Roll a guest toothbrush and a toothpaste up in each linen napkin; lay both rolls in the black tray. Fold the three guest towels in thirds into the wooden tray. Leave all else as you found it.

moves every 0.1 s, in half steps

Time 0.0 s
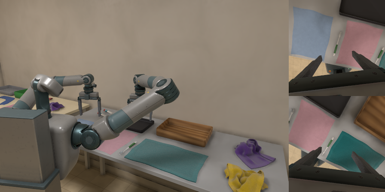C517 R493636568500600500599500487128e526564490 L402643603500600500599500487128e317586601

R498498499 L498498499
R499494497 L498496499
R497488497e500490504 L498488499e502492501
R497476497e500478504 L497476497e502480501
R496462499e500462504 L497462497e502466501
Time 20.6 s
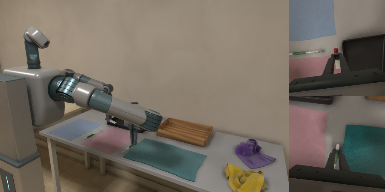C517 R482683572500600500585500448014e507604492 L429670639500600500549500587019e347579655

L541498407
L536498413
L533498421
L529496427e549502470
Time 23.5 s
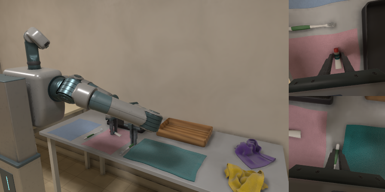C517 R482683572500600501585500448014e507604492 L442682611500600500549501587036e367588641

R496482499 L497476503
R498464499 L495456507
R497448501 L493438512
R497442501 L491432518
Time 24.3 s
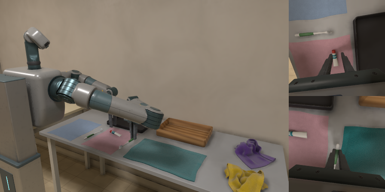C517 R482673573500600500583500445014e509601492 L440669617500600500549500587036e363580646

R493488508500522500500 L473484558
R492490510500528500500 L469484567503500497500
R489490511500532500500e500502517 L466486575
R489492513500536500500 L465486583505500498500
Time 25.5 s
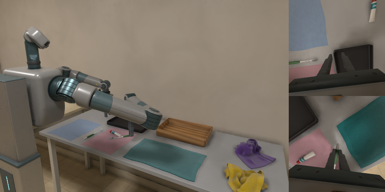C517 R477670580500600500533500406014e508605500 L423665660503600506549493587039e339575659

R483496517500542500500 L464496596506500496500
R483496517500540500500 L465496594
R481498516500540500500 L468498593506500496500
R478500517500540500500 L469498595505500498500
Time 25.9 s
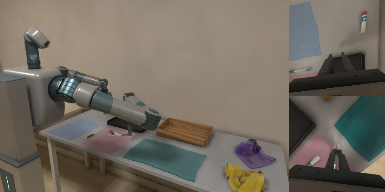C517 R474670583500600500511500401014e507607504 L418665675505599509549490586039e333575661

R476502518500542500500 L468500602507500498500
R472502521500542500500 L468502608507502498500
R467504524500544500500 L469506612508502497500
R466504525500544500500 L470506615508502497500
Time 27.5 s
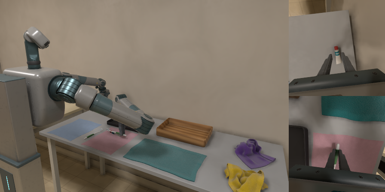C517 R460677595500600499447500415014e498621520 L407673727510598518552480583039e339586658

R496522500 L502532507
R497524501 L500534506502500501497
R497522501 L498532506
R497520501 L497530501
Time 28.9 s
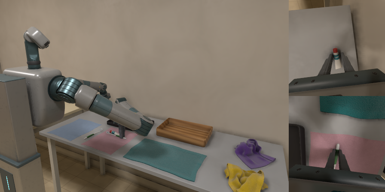C517 R460683595500600500448500415019e497624520 L408682729509598518552479583035e354594648

hold
L492496493500500500497
hold
L492496493500500500497
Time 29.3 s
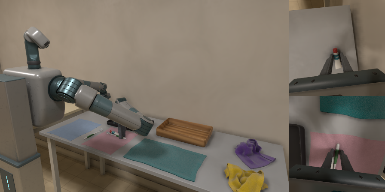C517 R460683595500600500448500415028e497624520 L408682729509598518552480583030e355594648

Le495502502
L494496493501500498497
hold
L494496493501500498497
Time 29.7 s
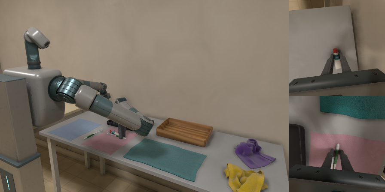C517 R460683595500600500448500415028e497624520 L408682729509598519552479583024e353594649

Le511504494
L494494493500500500497
L495496491
Le511504494
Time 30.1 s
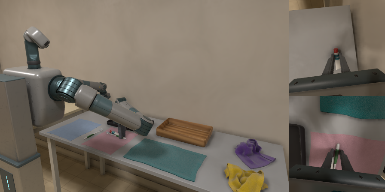C517 R460683595500600500448500415028e497623520 L408682729510598519552479583020e354594648

hold
L492496493500500500497
hold
hold
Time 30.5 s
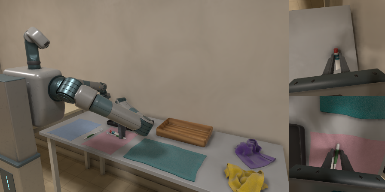C517 R460683595500600500448500415028e497624520 L408682729509598518552479583019e354594649

hold
hold
hold
R496482499 L493484491
R496466499 L491472486
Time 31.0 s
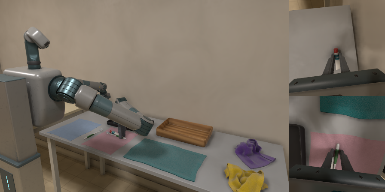C517 R460682595500600500448500415028e497624520 L408682729509598518552480583019e353594649

R496450499 L487458480
R496438499e519460516 L479450470
R496436499e523450518 L478450463
R496450499500498500500 L476460456
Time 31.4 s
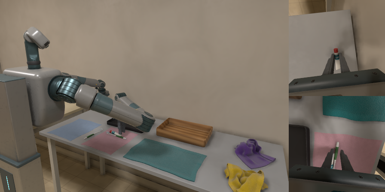C517 R459673595500600500448500415028e500618522 L405674725509598519552479583019e337587658

R490466498500494500500 L476476452
R484480498500488500500 L473486448
R477484499500482500500 L471490443
R468486500500476500500e503482525 L467492437498498499500
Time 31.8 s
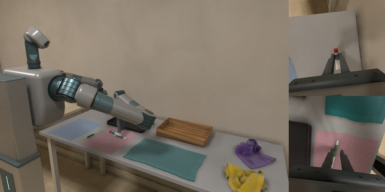C517 R457669595500600500453500411028e501615524 L402672717509598519552479583019e325582663

R462486498500472500500e505476530 L464494432
R458488498500468500500e503478531 L463494430e444480512
R453488499500464500500 L465494426
R449490499500462500500 L464494423498498499500
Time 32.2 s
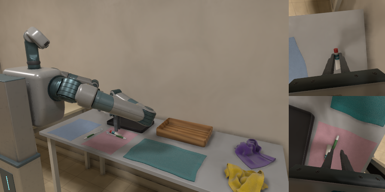C517 R450668595500600500470500405028e501612528 L396671706510598519551479583019e315579665

R445492498500460500500 L462494423
R442492499500458500500 L460494422
R441492498500456500500e491488546 L460496422
R441494498500454500500e494478549 L462496423500498500500
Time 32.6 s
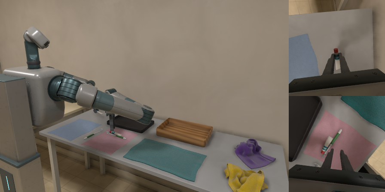C517 R441667595501600500493500400028e499612534 L390671694510598519550479584019e305576666

R441494496500456500500e492480548 L463498425
R441496496500456500500 L465498426
R443496497499458502500 L465498430498498499500
R445498498499460502500 L468496434
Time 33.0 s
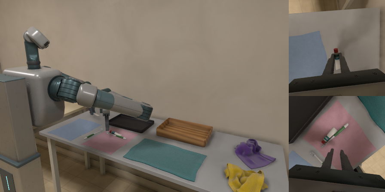C517 R432666595500600500518500402028e498610541 L385671682510598519549479584019e299575666

R449496499500464500500 L470496439
R449498497500464500500 L473498442
R449498497500466500500e483492543 L473500444e486498499
R450500495500466500500e483490543 L472502446
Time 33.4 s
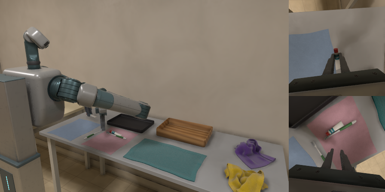C517 R424666595500600500537500407028e494611548 L380671673510598519549479585019e294575666

R449500497500466500500 L474502447
R449502497500464500500 L475504445
R449502497500464500503 L474506447500498500500
R450502495500464500500 L473506448
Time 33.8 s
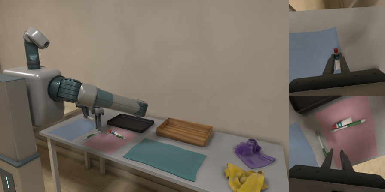C517 R416667594501600500555500416031e491610555 L376672665510598519549479585019e291576666

R450502495500466500500 L475508449
R451502498500468500500 L478508453
R453504499500470500500 L481510456497500501500
R455504499500470500500 L483510461
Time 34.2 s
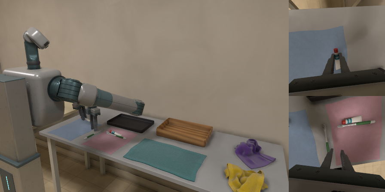C517 R408667594501600500569500427031e486611561 L373673658510598518548479585019e289577665

R458506498500472500500e477488536 L484510466
R460506497500474500500e481478538 L486510471
R462506498500478500500e481476538 L488512476
R464508499499480502500 L493518480
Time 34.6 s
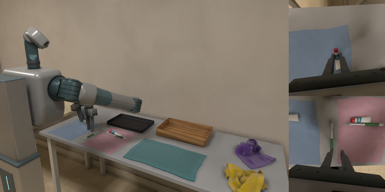C517 R402668594501600500578500438031e482609567 L371675653510598518548480585019e288579665

R466512499499482502500 L495522485
R468516500499482502500 L497526486e509514499
R472516500500484500500 L496526488
R477514499500488500500 L497522490
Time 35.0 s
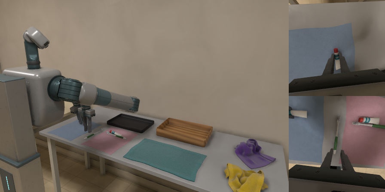C517 R397671595500600500584500446031e478609571 L370680652510598518548480585019e289582665

R484510498500492500500 L498516495
hold
L499504497
R499500497
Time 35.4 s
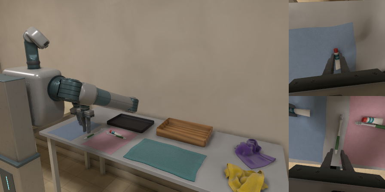C517 R395672595500600500585500448031e477610572 L370682651510598518548480585019e289583665

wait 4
L503498497
R501498496
hold
L501496496502500501500
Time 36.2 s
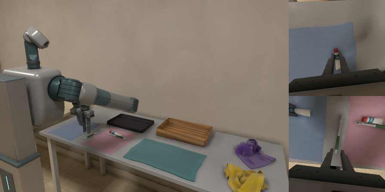C517 R396672594500600500585500448031e477610572 L370682651510598518548480585019e289583665

hold
R501500498
hold
R501502498
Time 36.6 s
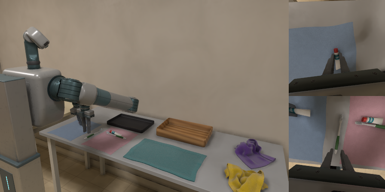C517 R396672594500600500585500448031e477610572 L370681651509598518548480585019e290583665

R501506498
R500516500
R499528502
R499538502502500501497 L501498498501500498507
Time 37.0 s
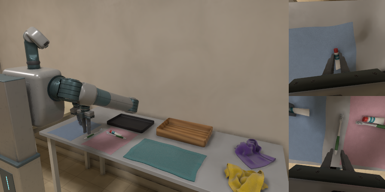C517 R396675595500600500585500448031e477612572 L370681651509598518548479585019e290583665

R499542502
R499540502502502501500 L499500497500500500508
R501534503
R501524503
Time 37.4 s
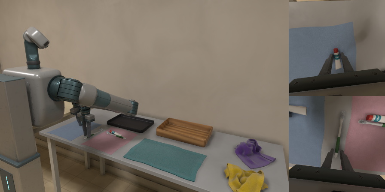C517 R396681595500600500585500447028e476615570 L370682651510598518548479585034e290583665

R500514500
hold
hold
hold
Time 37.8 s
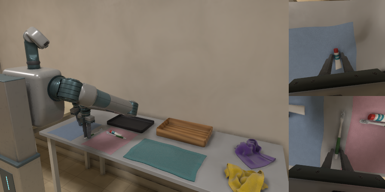C517 R396683596500600500585500447028e476616569 L370682651509598518548479585034e290583665

R501498498500500500497
hold
R501498498500500500497
hold
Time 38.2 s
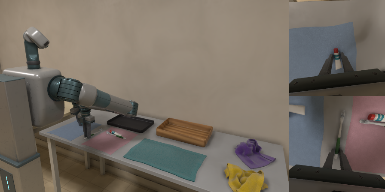C517 R396683596500600500585500447022e476616569 L370682651509598518548479585034e290583665

R501498498500500500497
hold
R501498498500500500497
hold
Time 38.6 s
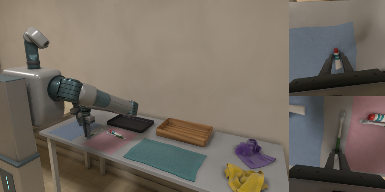C517 R396683596500600500585500447016e476616569 L370682651509598518548479585034e290583665

R499500497500500500497
hold
R499500497500500500497
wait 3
R501486498 L497474497
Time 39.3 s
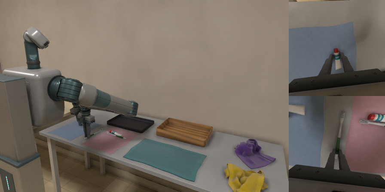C517 R396683596500600500585500447014e476616569 L370682651509598518548479585034e290583665

R501474498 L495452496
R500460500 L493430495
R499456497 L489428496
R496462499500502500500 L483442504
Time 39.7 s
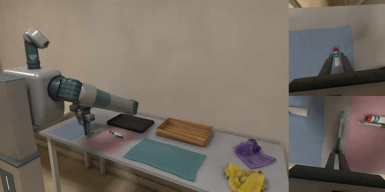C517 R396678596500600500585500447014e476614570 L369673651510598518548479585034e287578665

R495472502500506500500 L476464512e470468499
R491480507501512498500 L468480526497500501500
R487484512501518498500 L459488538495500502500
R483486515500524500500 L447492552495500502500
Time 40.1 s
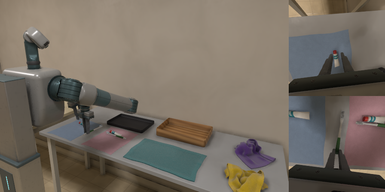C517 R395674597500600500582500443014e475612573 L365668654509598517548480585034e282574664

R479488520500530500500 L437494561494500504500
R478488523500534500500 L430494569494500504500
R472488528500538500500 L428494575492500503500
R470490531500542500500e478506517 L423494579492500503500e435484481
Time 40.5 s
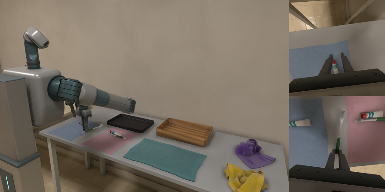C517 R391673601500600500571500429014e471613576 L354668665507599514549485586034e270572661

R468492532502544501500e467496528 L423494581491500505500
R467492534502546501500e469484535 L423494579493500506500
R466492536503546499500e466486536 L427496576493500506500
R466492538500546500500e463494533 L431494572494500504500
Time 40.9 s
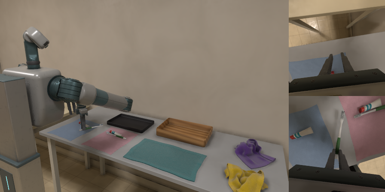C517 R386672606500600500551500414014e466612581 L342667678505599509549490586034e260570658

R466494538500546500500 L438496566494500504500
R467496539502544501500 L445496553494498504500
R468496537502542501500 L455496543
R469498539502540501500 L465496534497500503500
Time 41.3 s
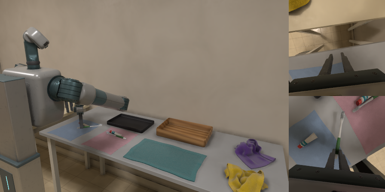C517 R380671613500600500528500404014e459613585 L332667688503600505549494587034e256569656

R466498542500538500500e459496527 L473498526
R464500548500540500500e456490530 L476498523497500501500
R462500554502542501500e450494530 L477498519497500501500
R459500559502544501500 L478498517497500503500
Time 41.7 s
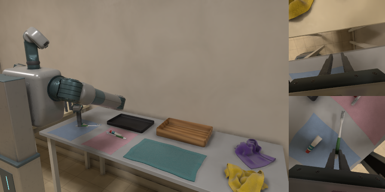C517 R374671621500600499506499400014e452612589 L328667692502600503549496587034e254569655

R459502566502544501500 L481498516497500503497
R458502567502544501500 L481496514
R458504569502544501500 L481496514
R458504569502542501500 L482496512499500502500
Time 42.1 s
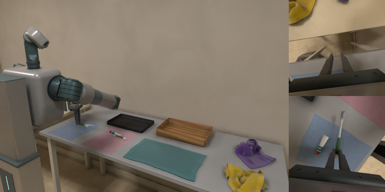C517 R367672632500600500481500402014e443613593 L325667695501600502549498587031e254569655

R458506567502540501500 L485498511499500502500
R462506564502538501500 L487498510
R463506561502536501500 L490498509497500501500
R468506554502530501500 L491498507
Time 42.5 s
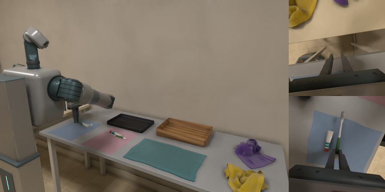C517 R361673643500600499460499408014e432612597 L322667698500600501549499587031e254570655

R472506549503526499500 L491496505
R480508539503518499500
R483510532503512499500 L496496500
R489514523502508501500
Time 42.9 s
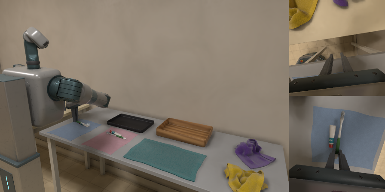C517 R357675650500600500449500414014e425611599 L321667699500600500549500587031e253570655

R493520517
R496528511 L501498498
R496532509500500500500
R497530507
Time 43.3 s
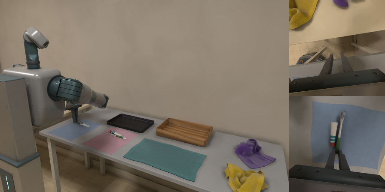C517 R356679653500600500447500415014e422613599 L321667699500600500549500587031e253570655

R499524504
R500516500
hold
R501502498
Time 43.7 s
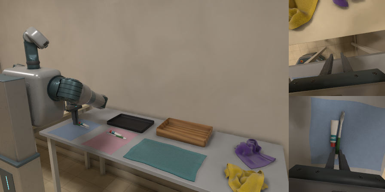C517 R355683654500600500447500415014e420614599 L321667699500600500549500587031e253570655

hold
hold
R501498498500500500514
hold
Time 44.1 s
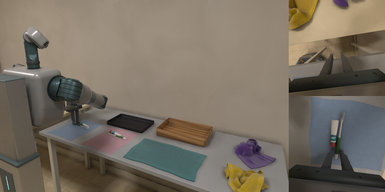C517 R355683654500600500447500415028e420614599 L321667699500600500549500587031e253570655

hold
hold
hold
hold
R501492496 L501492498e510490506
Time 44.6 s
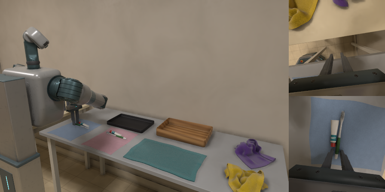C517 R355683654500600500447500415028e420614599 L321667699500600500549500587031e253570655

R501480496e494486500 L501478498e509478504
R501460496e494468500 L501460498e507462503
R501446496e494454500 L501444496e506452502
R499438497e496444500 L501438496e506446502
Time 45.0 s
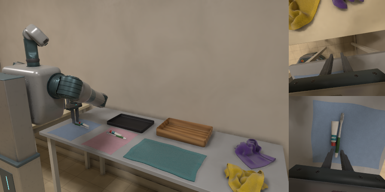C517 R355678654500600500447500415028e420610599 L321663699500600500549500587031e254564655

R499442497e494444500 L501442496e506446502
R501456498e494454500 L501456498e507458503
L501474498
hold
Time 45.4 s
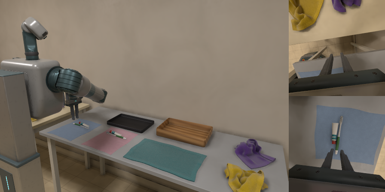C517 R355671654500600500447500415028e420602599 L321655699500600500549500587031e254557655

hold
hold
R507494494 L504496495
R512494492 L508496490
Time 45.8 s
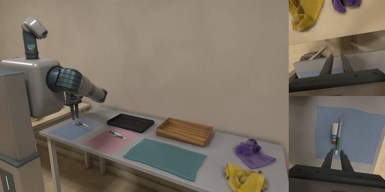C517 R356670654500600500447500415028e420602598 L321655699500600500549500587031e254556655

R527494487 L519498486
R540496481500500500503 L529500481
R553494476 L539502477
R565494472 L548504472
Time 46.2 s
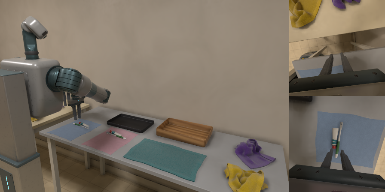C517 R362670651500600500448500415031e426602597 L326655696500600500549500587031e256557656

R578492466 L554504466
R588494462 L561504460500500500503
R596492458 L569506456
R603492457 L574506454500502500500
